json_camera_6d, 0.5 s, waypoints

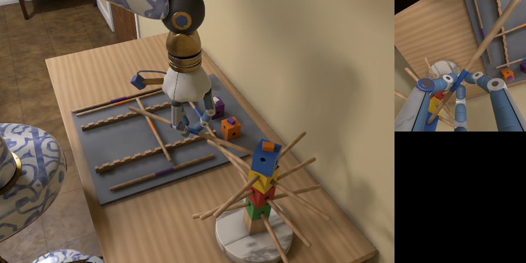R -18 -12 801, 3 74 68, 47 -60 64, 15, tips 0 -14 148, 13 9 147, -14 9 148. Base. Camera 807, 0 -73 -68
{"arm": {"position": [-0.018, -0.012, 0.801], "rotation": [-0.883, -0.301, 0.361, 0.470, -0.605, 0.643], "gripper": 0.015, "thumb": [0.000, -0.014, 0.148], "index": [0.013, 0.009, 0.147], "middle": [-0.014, 0.009, 0.148]}, "base": [0.000, 0.000, 0.000]}

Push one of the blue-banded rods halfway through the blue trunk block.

{"arm": {"position": [0.016, 0.001, 0.788], "rotation": [-0.883, -0.310, 0.353, 0.470, -0.605, 0.643], "gripper": 0.012, "thumb": [0.000, -0.012, 0.147], "index": [0.014, 0.008, 0.147], "middle": [-0.013, 0.008, 0.147]}, "base": [0.000, 0.000, 0.000]}
